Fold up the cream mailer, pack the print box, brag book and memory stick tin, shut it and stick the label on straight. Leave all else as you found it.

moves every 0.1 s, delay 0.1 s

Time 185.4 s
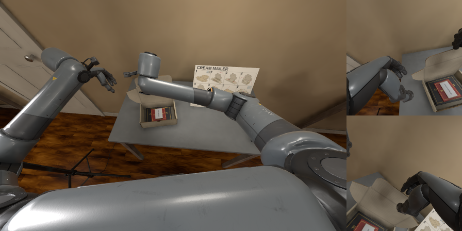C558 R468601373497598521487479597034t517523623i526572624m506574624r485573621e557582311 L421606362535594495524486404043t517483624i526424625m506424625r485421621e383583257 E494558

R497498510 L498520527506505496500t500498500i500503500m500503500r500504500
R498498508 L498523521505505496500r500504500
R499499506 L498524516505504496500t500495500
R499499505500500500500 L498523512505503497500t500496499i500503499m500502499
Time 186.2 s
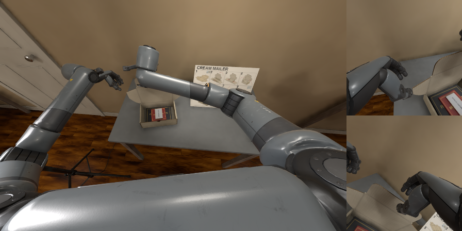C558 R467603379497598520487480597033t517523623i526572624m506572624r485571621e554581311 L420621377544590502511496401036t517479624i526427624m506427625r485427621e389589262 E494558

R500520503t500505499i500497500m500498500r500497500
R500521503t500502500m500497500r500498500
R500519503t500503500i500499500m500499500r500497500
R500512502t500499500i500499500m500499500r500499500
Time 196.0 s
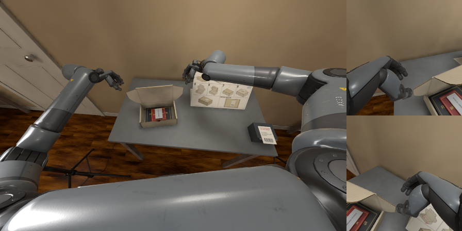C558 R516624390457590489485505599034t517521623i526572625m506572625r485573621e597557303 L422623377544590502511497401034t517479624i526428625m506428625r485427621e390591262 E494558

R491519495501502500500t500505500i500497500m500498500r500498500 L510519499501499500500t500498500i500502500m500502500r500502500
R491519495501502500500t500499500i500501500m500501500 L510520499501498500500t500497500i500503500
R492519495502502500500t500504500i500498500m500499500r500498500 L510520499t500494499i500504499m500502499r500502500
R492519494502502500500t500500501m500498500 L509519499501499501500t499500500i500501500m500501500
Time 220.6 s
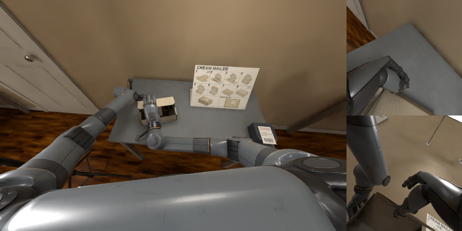C558 R465625344484550585491413549070t517508626i528592627m506599625r483597621e563612280 L448665393580555524559438447000t517459623i524448624m506449624r487449621e415596282 E494558

R500486501479501496500m500501500e501501497
R498485509475500496500
R497485511474500496500
R497490513474500495500
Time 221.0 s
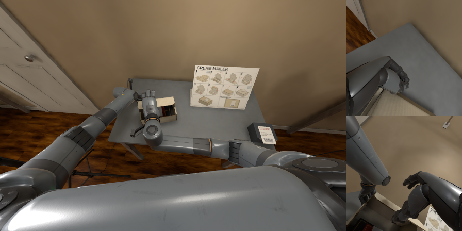C558 R465620345488577563487436576087t517495624i528599625m506600625r483599621e561613278 L448665393580556524559438447000t517460623i524448624m506449624r487449621e415596281 E494558

R497498514473500495500t500499500i500501500e479496512
R497508516471500495500e482487524
R497515518471500495500t500499500r500501500e484480531
R496518519471500495500e487474536
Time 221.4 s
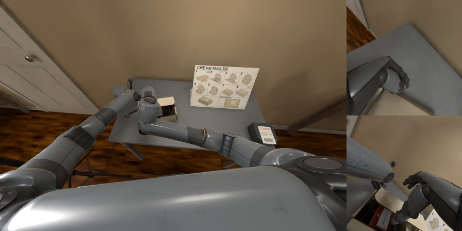C558 R464623351495597525483474595089t517494624i528600625m506600625r483599621e553608287 L448665393580556524559438447000t517460623i524448624m506449624r487449621e415596282 E494558

R496519519470500495500t500499500m500501500e488468539 Lt500497499
R497519519470500495500e487463538
R497518517473500496500e486463533
R498510510483500498500i500501500e490476519
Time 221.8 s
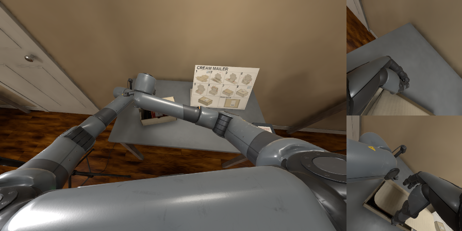C558 R462632357503598482482518597091t517493623i528600625m506600625r483600621e547593303 L448665393580556524559438447000t516459623i524448624m506449624r487449621e415596281 E494558

R500503503e496492506
R501500499499500500500e500499501
Lt501497499
hold
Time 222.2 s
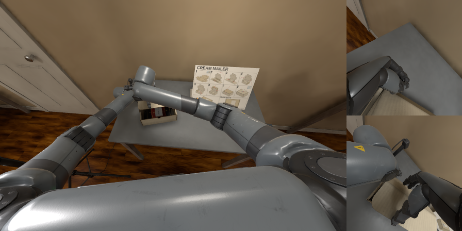C558 R462632358504597477482524595091t517493623i529601625m506600625r483600621e546591305 L449665393580555524559438447000t516459623i524448624m506449624r487449621e415596282 E494558

Rt500503500i500497500m500498499r500498500
R499502501498500500500t500504501i500498501m500500499r500497500
R499503502495500499500t500508501i500496501m500499500r500495500
R499503502494500499500t500504500i500496500m500496500r500497500
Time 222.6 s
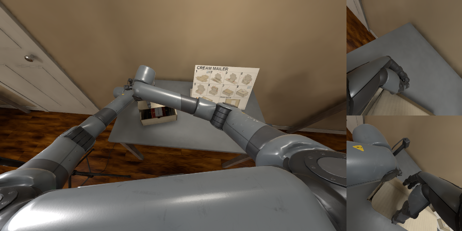C558 R462633358504596473482527595086t517497624i528599625m506600624r483597621e545590305 L448665393580556524559438447000t517459623i524448624m506449624r487449621e415596282 E494558

R500503501494500499500i500495499m500494500r500496500
R500503502494500499500t500501499i500498499m500495500r500496500
R500503502494500499500t500503499i500497499m500495500r500496500
R499503502494500499500t500504500i499495500m500495500r500496500
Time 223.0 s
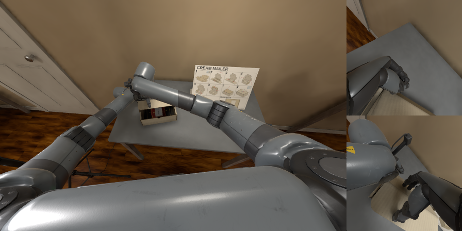C558 R462635359506593464483536592076t517501624i528593625m506593624r483592621e541588306 L448665393580556524559438447000t517459623i524448624m506449624r487449621e415596282 E494558

R499503501495500499500t500505500i499494500m500495500r500496500
R500502500500500500500t500506500i499494500m500495500r500496500
R501502498505500501500i499494500m500495500r500496500
R501503497507500501500t500505500m500495500r500496500
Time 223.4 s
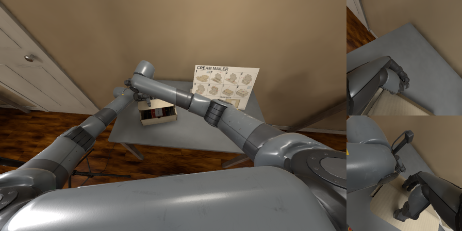C558 R462636359506593463483537591064t517506623i527586624m506588624r484588621e541588306 L449665393580555524559438447000t517459623i524448624m506449624r487449621e415596281 E494558

R501503497507500501500t500503500m500499500r500495500
R501503497508500502500t500509500i500495500m500498500
R500503497510500502500t500511500i500494500m500497500
R501504497511500502500t500511500i500494500
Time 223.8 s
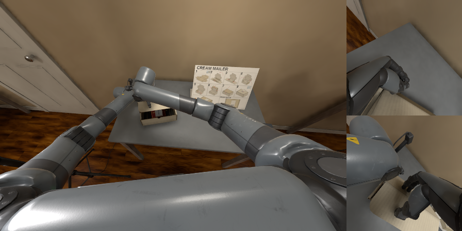C558 R462637358504597476482525595053t517513624i527581625m506584624r484583621e545592304 L449665393580555524559438447000t517459623i524448624m506449624r487449621e415596282 E494558

R501504497511500502500t500510499i500495500m500495500r500499500
R502506497511501502500t500496500i500503500m500499500
R501507497513501502500i500503500m500499500r500498500
R501507498514500502500t500493500 Lt500498499
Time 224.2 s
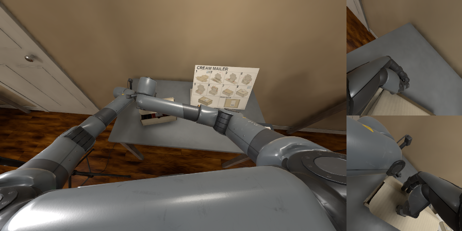C558 R462639357501600493482507598050t517514624i527580625m506581624r484582621e550596301 L448665393580555524559438447000t517459623i524448624m506449624r487449621e415596282 E494558

R501506497514500502500t500499500i500499500m500498500r500497500
R501506497514500502500t500506500i500497500m500499500e511506495
R501507498514500502500t500512500i500495500m500498500r500497500
R501508499514500503500t501516499i500494500m500498500
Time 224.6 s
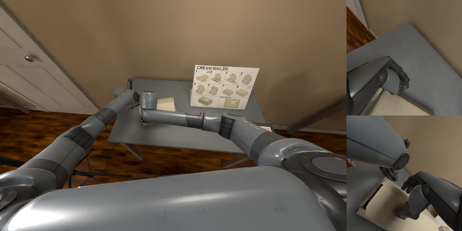C558 R462641357497599514482486597049t517513624i526578625m506580624r485579621e555599299 L449665393580555524559438447000t516460623i524448624m506450624r487449621e415596282 E494558

R501508499513500503500t500511499r500497500 Lt501497500
R501507499513500502500t501512498i500494499m500496499
R501507499513500502500t501508499m500496500r500498500
R501507500512500502500t500498500i500502500m500497500
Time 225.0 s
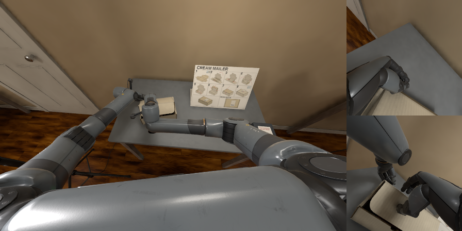C558 R462643356494594533483467593035t517522623i526571624m506576624r485577621e558602295 L448665393580555524559438447000t517460624i524448624m506450624r487448621e415596282 E494558

R501507501510500502500t500496501i500503501r500498500 Lt501497499r500501499
R501507501509500501500t500497501
R501506501508500501500m500499500
R501504501505500501500
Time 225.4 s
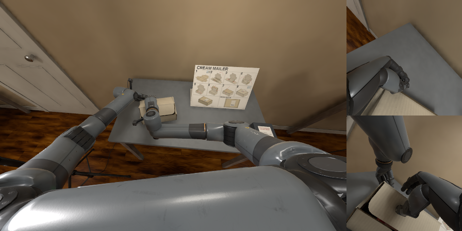C558 R462645356491589545484454587042t517516624i526574625m506575624r485575621e559604293 L449665393580555524559438447000t517460623i524448624m506450624r487448621e415596282 E494558

Rt500504500
R501502503501501500500
Rt500505500 Lr500501500
Rt500506500
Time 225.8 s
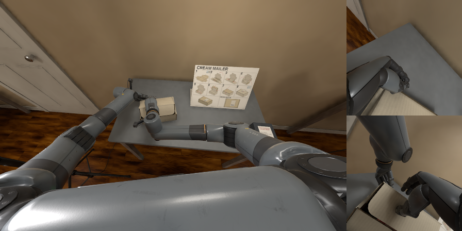C558 R462646356491588546484453587042t516516624i526574625m506574624r485575621e558604293 L449665393580555524559439447000t517460623i524448624m506450624r487448621e415596282 E494558

Rt501506499
R500503505t501507499
R500504508
R500503509t501507499 Lt500497499
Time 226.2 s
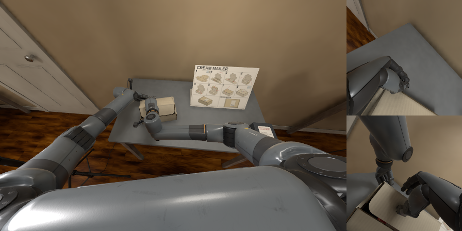C558 R462646357491588546484453587040t516517624i526574625m506574624r485575621e558604293 L448665393580556524559439447000t517460623i524448624m506450624r487448621e415596282 E494558

R500503509e497496505
R499504509
R499504509t502507500
R499503507
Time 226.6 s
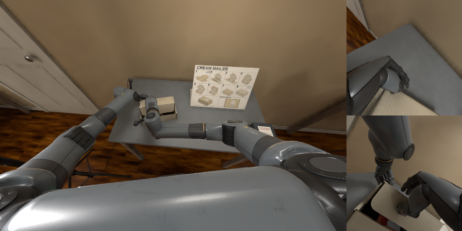C558 R462648359491588546484453587039t516519623i526574625m506574624r485575621e557603294 L448665394580556524559439447000t516459623i524448624m506450624r487447622e415596282 E494558

hold
hold
hold
R501505499505501500500t502503500i500499500r500497500
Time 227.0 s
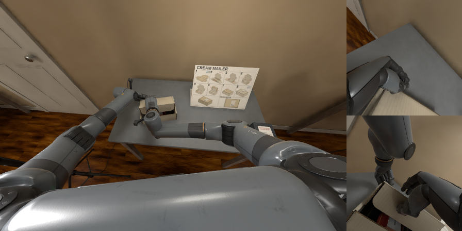C558 R462648359491588546484453587038t516519624i526574625m506574624r485575621e557603294 L448665394580556524559439447000t516459623i524448624m506450624r487447622e415596282 E494558

R501508495509501501500t501506499i500497499m500499500r501494500
R501510493510501502500t501507499i500496499
R502510493510501502500m500499500
R502511495509501501500r500498499
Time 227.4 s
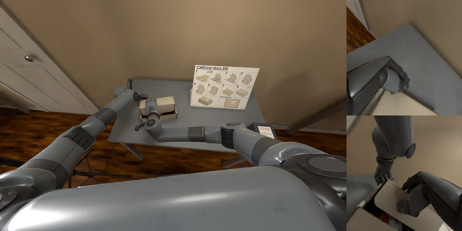C558 R462651356490581558486441580034t516522623i526572624m506573624r485571622e557605291 L448665393580556524559439447000t516459623i524448624m506450624r487448622e415596282 E494558

R501510497508501501500r500497499 Lt501497499
R501509498507501501500
R501509498506501501500r500498500
R501508498
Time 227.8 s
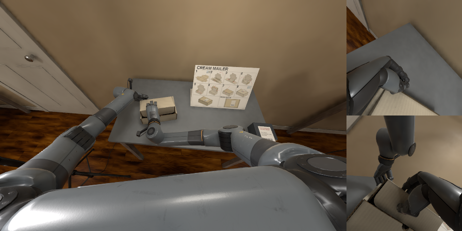C558 R462654355489574566488433573034t516522623i526572624m506573624r485570621e554607289 L448665393580556524559439447000t517459623i524448624m506450624r487448621e415596282 E494558

R501507498500500500500t501504500r500499500
R501506498498500500500t500501500i500499500r500499500
R501506498497500500500t500500499i500501500r500500499
R501505496495500499500t500500499i500501500m500501500r500501500
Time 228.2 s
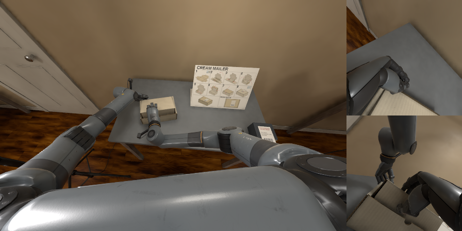C558 R463657353489575565488434574037t516520624i526573624m506573624r485571622e554607288 L448665393580556524559439447000t517459623i524448624m506450624r487448621e415596282 E494558

R501505495494500499500t500502500r500500499
R501505494493500499500t500501500m500501500r500501500
R501505494492500499500t500497500i500502500m500503500r500503500
R501505493491500499500t500487500i501509500m500510500r499513500e503499500 L496497502
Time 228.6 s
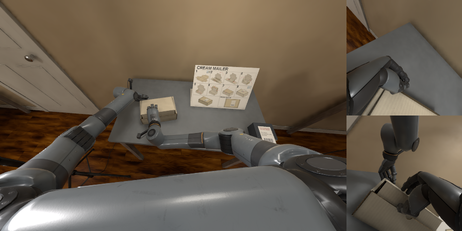C558 R463659351490582557487442581038t516521623i526575624m506576624r485573621e556608287 L448665393580556524559438447000t517459623i524448624m506450624r487449621e415596281 E494558

R501504493489500498500t500495500i500504500m500504500r499506500 L492494505t500498499
R501504494488500498500t500493501i501507500m500507500r499507500 L489492506t500499499i500501500m500499500r500499500
R501505495488500498500i500504500r500502500 L486491505t500501500i500498500m500497500r500497500
R500505496490500498500t501492500i501510500m500509499r499507500 L476485502501501500500t500506500i501492500m500491500r499492500
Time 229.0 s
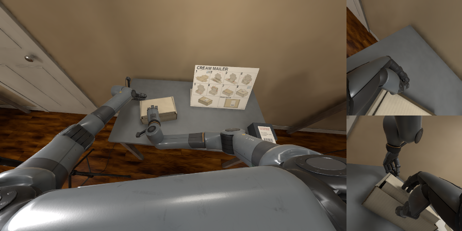C558 R464662348493590542485457589057t516512624i527584625m506586625r484582621e557608287 L444662395580556524559438447000t516460623i524448625m506449624r487448621e414594283 E494558

R500505497492500499500t501497500i501505500m500504500r500502500 L466480498501501501500t500503501i500496500m500495501r500495500
R500505497494500499500t500493500i501509500m500508500r499507500 L463479493501502501500t501507500i501492500m500492500r499492500
R500505498496500499500t500493500i501509499m500508500r499507500 L464479490501503501500t500503500i500497500m500497500r500497500
R500506499497500500500i500504500m500508500 L467481482502505501500t500507500i501493500m500493500r499493500e469492481
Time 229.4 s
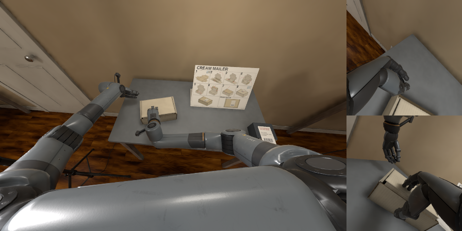C558 R464664346494594534485466593074t517505624i528595624m506595624r484589621e557608287 L429654393579556522558440445010t517466623i525440624m506440624r486440621e404591279 E494558

R501507500i500499500 L470481476503506502500t500502500i500498500m500498500r500498500
R501507500i500496501m500501500 L472483473502506502500t500507500i501493500m500493500r499493500
R500506499i500496501m500498500 L474483475502506501500
R500505499i500496501m500497500 L484490484501505501500t500505500
